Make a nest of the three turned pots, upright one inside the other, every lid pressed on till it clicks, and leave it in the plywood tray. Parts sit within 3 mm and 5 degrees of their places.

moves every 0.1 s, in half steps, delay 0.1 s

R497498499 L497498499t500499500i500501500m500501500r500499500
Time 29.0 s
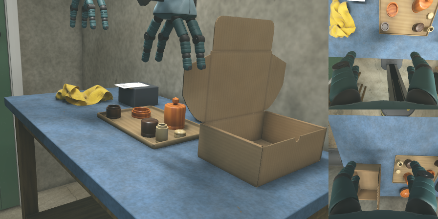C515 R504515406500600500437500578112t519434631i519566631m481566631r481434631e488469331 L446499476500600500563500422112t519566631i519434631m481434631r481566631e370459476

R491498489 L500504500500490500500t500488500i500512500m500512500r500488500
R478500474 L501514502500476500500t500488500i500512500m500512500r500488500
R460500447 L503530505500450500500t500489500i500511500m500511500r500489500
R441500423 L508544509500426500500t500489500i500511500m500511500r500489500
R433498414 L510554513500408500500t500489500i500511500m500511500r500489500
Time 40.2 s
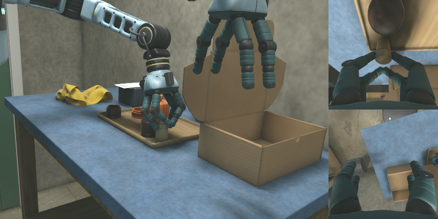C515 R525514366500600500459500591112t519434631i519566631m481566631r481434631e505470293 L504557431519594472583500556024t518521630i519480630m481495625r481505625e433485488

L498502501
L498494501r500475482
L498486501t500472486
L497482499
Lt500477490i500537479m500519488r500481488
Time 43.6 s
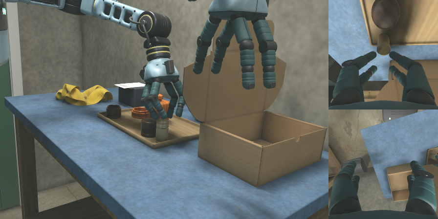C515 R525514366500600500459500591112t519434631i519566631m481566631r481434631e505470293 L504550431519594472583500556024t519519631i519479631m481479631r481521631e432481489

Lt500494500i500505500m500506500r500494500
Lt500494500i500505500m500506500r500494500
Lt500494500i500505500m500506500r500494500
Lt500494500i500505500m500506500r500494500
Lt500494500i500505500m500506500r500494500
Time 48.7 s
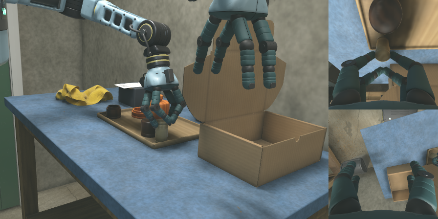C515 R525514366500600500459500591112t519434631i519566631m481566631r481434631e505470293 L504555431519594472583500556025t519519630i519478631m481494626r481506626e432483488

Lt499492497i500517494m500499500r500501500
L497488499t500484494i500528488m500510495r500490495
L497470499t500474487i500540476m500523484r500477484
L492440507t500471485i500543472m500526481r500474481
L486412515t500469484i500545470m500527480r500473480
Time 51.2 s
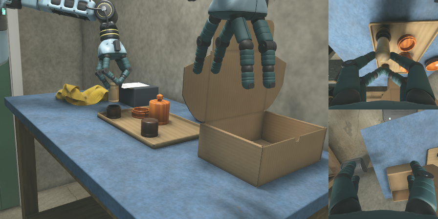C515 R525514366500600500459500591112t519434631i519566631m481566631r481434631e505470293 L465543484519594472583500556024t518519629i519479631m481495625r481505625e379479497

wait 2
Li499546469
Li499546469
Li499546468
Li499546468
L499500498i499546468
L501508497501500502500i499546468
L501518497502500503500i498546468
L501530497i498546468
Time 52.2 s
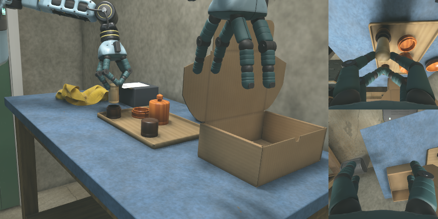C515 R525514366500600500459500591112t519434631i519566631m481566631r481434631e505470293 L466544484518594472583501556024t518519629i519479631m481495625r481505625e380479497

L501536497i498546468
L499540498t501471486i498546468
L499540498500500500500i498546468
L497532499i498546468
L499524498i498546468
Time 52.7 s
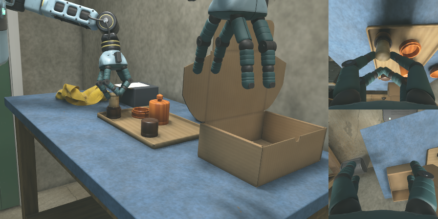C515 R525514366500600500459500591112t519434631i519566631m481566631r481434631e505470293 L466552484517594472583501556024t519519629i519479631m481495625r481505625e382480498

L499512498i498546468
Li498546468
Li498546468
Lt499471487i498546468
Li498546468
Li498546468
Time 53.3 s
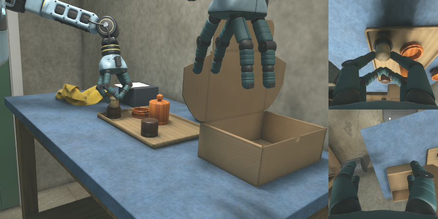C515 R525514366500600500459500591112t519434631i519566631m481566631r481434631e505470293 L466554484517594472583501556024t519519630i519479631m481495625r481505625e383481498

Lt500471486i498546468
Li498546468
L498500497i498546468
Li498546468
Li498546468
L499500498i498546468
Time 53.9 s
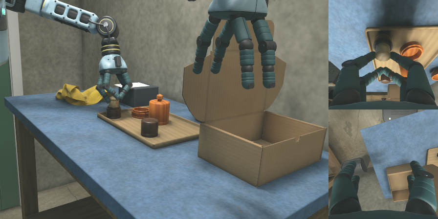C515 R525514366500600500459500591112t519434631i519566631m481566631r481434631e505470293 L466554483517594472583501556024t519519630i519479631m481495625r481505625e383481498

Li498546468
Li498546467
Li498546467
Lt500484495i499527488m500514492r500486492
Lt500499500i500499500m500501500r500501500
Lt500502500i500498500m500498500r500502500
Lt500504500i500496500m500496500r500503500
Lt500508500i500493500m500487502r500512502
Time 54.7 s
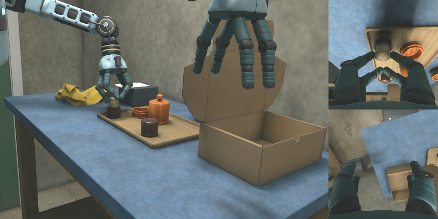C515 R525514366500600500459500591112t519434631i519566631m481566631r481434631e505470293 L466554483517594472583501556029t519521630i519476631m481493626r481508626e383481498

L499500498t500509500i500493500m500484504r500516504
Lt500504500i500497500m500484504r500516504
Lm500489503r500511503
L499490498i500501500m500493502r500507502
L499472498
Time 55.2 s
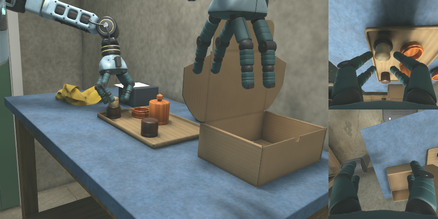C515 R525514366500600500459500591112t519434631i519566631m481566631r481434631e505470293 L466555483517594472583501556042t519529630i519470631m481475630r481525630e383481498

L510460482504500502500t500504500i500497500m500494500r500506500
L530456457510500506500t500504501
L553466428515500510500m500496500r500504500e578488510
L569478408519500512500e612486509
L576492400521500513500
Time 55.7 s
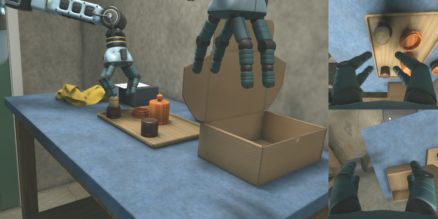C515 R525514366500600500459500591112t519434631i519566631m481566631r481434631e505470293 L472548476514596478583501556048t519533631i519468631m481469631r481531631e387480499

L577502394524500514500
L576506396523500512500
L572512398521500513500
L564518412518500510500
L550524431516500507500
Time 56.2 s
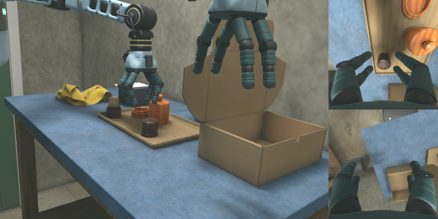C515 R525514366500600500459500591112t519434631i519566631m481566631r481434631e505470293 L488549455503600494583501556048t519533631i519468631m481468631r481532631e417478496

L531526454510500506500
L514526476505500501500
L502522492e516500491
L497516499e503498498
L498510501e502498499
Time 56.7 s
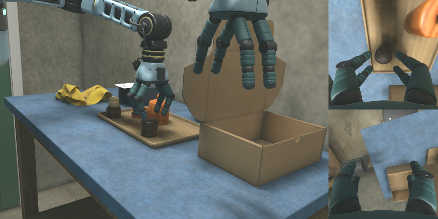C515 R525514366500600500459500591112t519434631i519566631m481566631r481434631e505470293 L494554448500600500583500556048t519533631i519468631m481468631r481532631e432480489

Le500502500
hold
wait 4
L496498500
hold
hold
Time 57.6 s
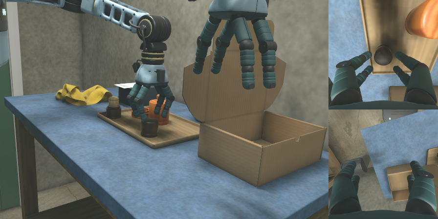C515 R525514366500600500459500591112t519434631i519566631m481566631r481434631e505470293 L494555448500600500583500556048t519533631i519468631m481468631r481532631e432479489

L498500501
hold
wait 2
L498514501
L498528501
L497536502
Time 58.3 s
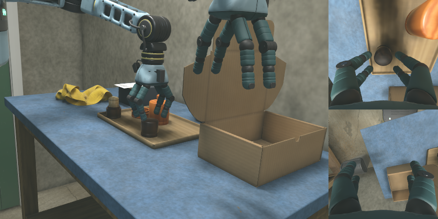C515 R525514366500600500459500591112t519434631i519566631m481566631r481434631e505470293 L494556448500600500583500556048t519533631i519468631m481468631r481532631e432479489

L497532502t500495500i500505500m500505500r500495500
L498524501
L497516499t500494500i500505500m500505500r500495500
Lt500494500i500505500m500505500r500495500
Lt500494500i500505500m500505500r500495500
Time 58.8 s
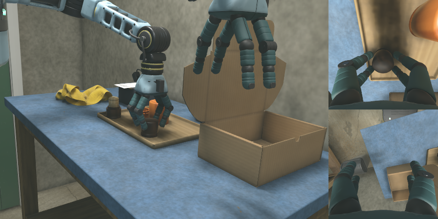C515 R525514366500600500459500591112t519434631i519566631m481566631r481434631e505470293 L494562448500600500583500556039t519528632i519472631m481472631r481528631e433482488

Lt500494500i500505500m500505500r500495500
Lt500499500i500502500m500500499r500499500
Lt500488495i500518494m500518494r500482494
Lt500476489i500535483m500536483r500466483
Lt500469483i500545472m500545472r500456472
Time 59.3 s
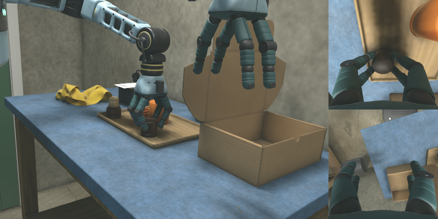C515 R525514366500600500459500591112t519434631i519566631m481566631r481434631e505470293 L493563448500600500583500556029t519522631i519476631m481476631r481523631e433483488

Lt499471485
L497488499t498473486i500542473
L498468501t497474487m500543473r500458474
L492438510
L482408520
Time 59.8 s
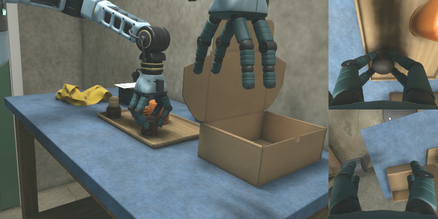C515 R525514366500600500459500591112t519434631i519566631m481566631r481434631e505470293 L493561448500600500583500556022t521518629i519479630m481478630r481521630e432482488

L466394541
L450398562
L435416582
L422438597
L416456605
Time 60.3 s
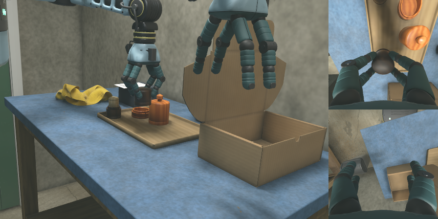C515 R525514366500600500459500591112t519434631i519566631m481566631r481434631e505470293 L486541458501600500583499556022t520518629i519479630m481478630r481521630e420474495

L412474612
L415492608
L421510599
L437522579
L457530553
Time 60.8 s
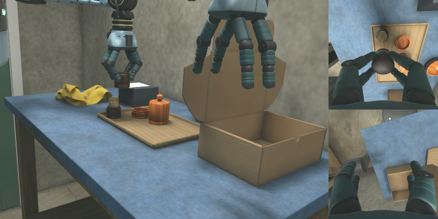C515 R525514366500600500459500591112t519434631i519566631m481566631r481434631e505470293 L469536480501600499583500556022t520518629i519479630m481478630r481521630e394476499

L477528528
L490524511t497475488i501542473m501543472r501458473
L497516502
L497510499
L496506498
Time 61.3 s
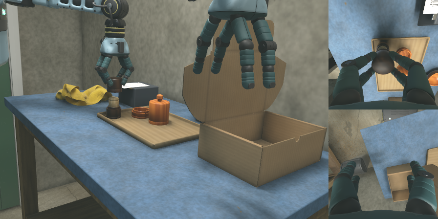C515 R525514366500600500459500591112t519434631i519566631m481566631r481434631e505470293 L464542487500600500583500556023t520518629i519479630m481478630r481521630e388478499

Li501542473m501543473r501458474
Li501542473m501543472r501458473
Li501542473m501543472r501458473
Li501542473m501543472r501458473
Li501542473m501543472r501458473
Li501542473m501543472r501458473
Li501542473m501543472r501458473
L499500498i501542473m501543472r502458473
L501508497498500501500i502542473m502543472r502458473e509496499
L501518497497500502500i502542473m502543472r502458473e512498500
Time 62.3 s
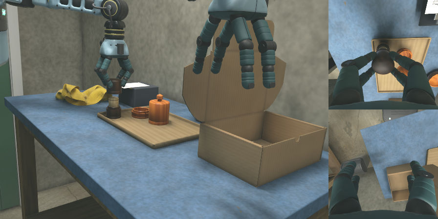C515 R525514366500600500459500591112t519434631i519566631m481566631r481434631e505470293 L463543487500600500583500556023t520518629i519479630m481478630r481521630e388478499

L501534497i502542473m502543472r502458473e515502503
L500546496i502542473m502543472r502458473e514508501
L498548497i502542473m502543472r502458473e513508502
L499544498i502542472m502543472r502458473e510506501
L497538499t497475488i502542472m502543472r502458473
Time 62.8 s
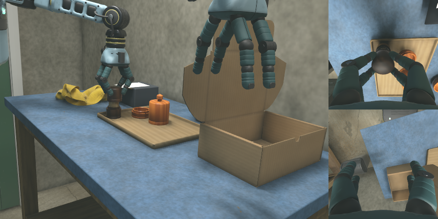C515 R525514366500600500459500591112t519434631i519566631m481566631r481434631e505470293 L464550487499600498583502556023t520518629i519479630m481478630r481521630e390478499

L497532499i502542473m502543472r502458473
L499526498i502542473m502543472r502458473
L499522498i502542473m502543472r502458473
L499522498i502542473m502543472r502458473
Lt498473486m500542474r500458474
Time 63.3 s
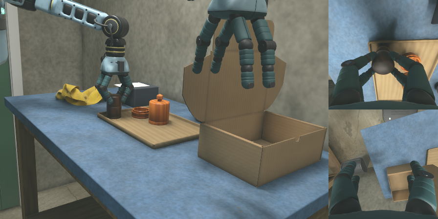C515 R525514366500600500459500591112t519434631i519566631m481566631r481434631e505470293 L464556487499600499583501556023t520518629i519479630m481479630r481521630e392479499

hold
hold
hold
L497502499
L503480501
L525450506
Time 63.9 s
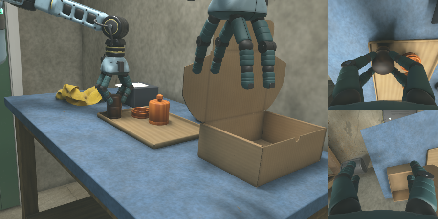C515 R525514366500600500459500591112t519434631i519566631m481566631r481434631e505470293 L464556487499600499583501556023t521518629i519479630m481479630r481521630e392479499

L549422513
L575412517502500499500
L590426519
L593462520503500498500e586484492
L578498519e579488489
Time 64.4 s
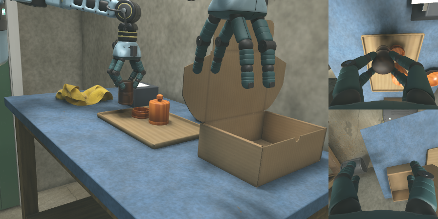C515 R525514366500600500459500591112t519434631i519566631m481566631r481434631e505470293 L475543490499600499583501556023t521518629i519479630m481479630r481521630e400476499

L549522513e551498491
L522528506
L504526500
L499518498
L499512498
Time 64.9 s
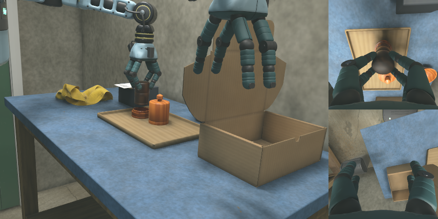C515 R525514366500600500459500591112t519434631i519566631m481566631r481434631e505470293 L485545492499600500583501556023t521518629i519479630m481479630r481521630e410476498

hold
L499504498
hold
L497500499
hold
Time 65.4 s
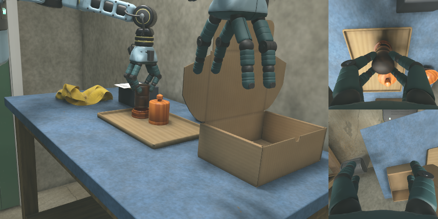C515 R525514366500600500459500591112t519434631i519566631m481566631r481434631e505470293 L486547492500600500583500556023t521518629i519479630m481479630r481521630e410476497

hold
hold
L497508499
L497516499499500498500
L497526499
L497530499
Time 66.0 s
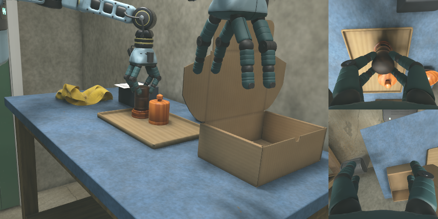C515 R525514366500600500459500591112t519434631i519566631m481566631r481434631e505470293 L485549492500600500583500556023t521518629i519479630m481479630r481521630e410477497

L497528499
L497522499500500500500
hold
hold
hold
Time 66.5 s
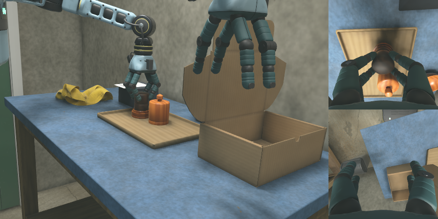C515 R525514366500600500459500591112t519434631i519566631m481566631r481434631e505470293 L485554493500600499583500556023t521518629i519479630m481479630r481521630e411479497

Lt499479491i500533483m500534483r500467483
Lt499493498i500512496m500513496r500488496
Lt500501500i500499500m500499500r500501500
Lt499503500i500497500m500497500r500503500
Lt499504500i500496500m500495500r500504500
Lt499511501i500491500m500491500r500509500
